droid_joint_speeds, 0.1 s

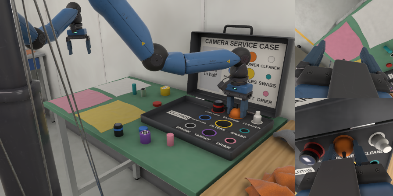R joints 77 27 65 0 -91 -34, 196 -722 43, 0 -1 -100, -68 -73 0, 47. L joints -18 42 74 0 -115 18, 623 38 231, 0 0 -100, 0 -100 0, 94. Torso joints 736. Base. Camera -799 -476 498, 93 10 -36, 9 -99 -6

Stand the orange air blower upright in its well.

[0.00, 0.02, -0.10, 0.00, 0.08, 0.00, 0.61, 0.00, 0.00, -0.01, 0.00, 0.00, 0.00, 0.00, 0.000, 0.000, 0.000, 0.00]
